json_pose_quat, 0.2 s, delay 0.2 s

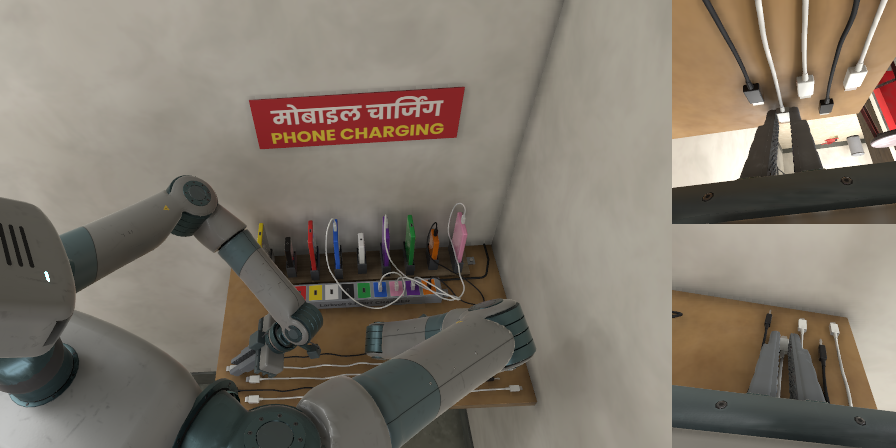R 569 -447 869, 38 -83 -41, -91 -42 0, 11. L 336 83 870, -28 63 -73, -92 -40 0, 15. Base. Camera -13 -384 1962, 59 29 -76, 38 -92 -6
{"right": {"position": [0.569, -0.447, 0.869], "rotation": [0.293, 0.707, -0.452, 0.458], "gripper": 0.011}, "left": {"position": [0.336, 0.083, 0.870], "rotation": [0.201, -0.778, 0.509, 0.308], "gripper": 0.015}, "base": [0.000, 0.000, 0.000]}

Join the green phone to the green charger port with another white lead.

{"right": {"position": [0.589, -0.413, 0.943], "rotation": [0.242, 0.746, -0.477, 0.397], "gripper": 0.000}, "left": {"position": [0.349, 0.066, 0.924], "rotation": [0.159, -0.805, 0.524, 0.230], "gripper": 0.000}}
